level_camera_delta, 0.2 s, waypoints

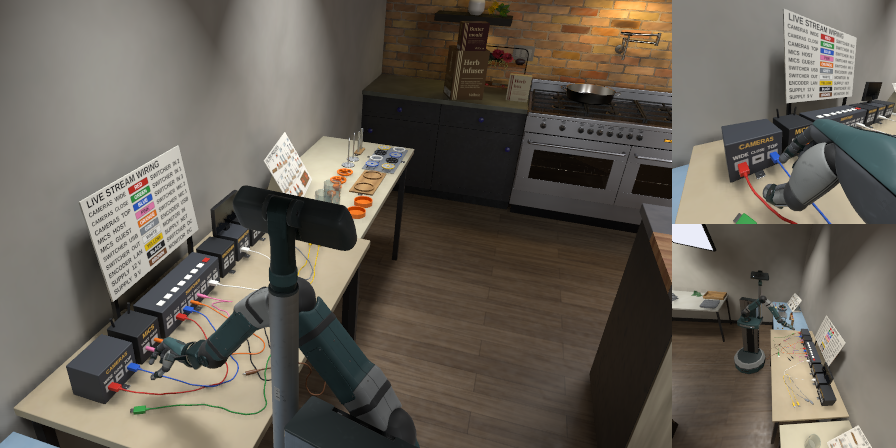R -460 1062 1111, -66 74 -12, -35 -16 92, 21, tips 15 21 124, 15 72 126, 6 43 74. Base. Camera 2043, 2 48 88, 100 -3 0

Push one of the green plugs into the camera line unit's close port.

R502505498498502503500t500500500i500500500m500500500 B500500500
